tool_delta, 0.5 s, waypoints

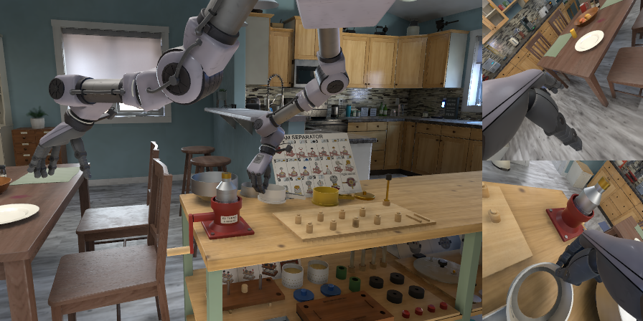R 87 354 1243, 11 98 14, -67 18 -72, 0, tips 15 41 124, 21 53 125, 5 52 125, -12 43 56, -28 40 51. L -442 195 830, 0 100 0, 97 0 -23, 96, tips 15 12 123, 26 -105 124, 5 -106 125, -16 -106 122, -40 -102 103. Base. Camera 1241, 0 19 98, 100 0 0

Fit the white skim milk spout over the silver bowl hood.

R507575382500500500500t504530484i499485493m500485492r500500500l500500500 L500500500 B500500500
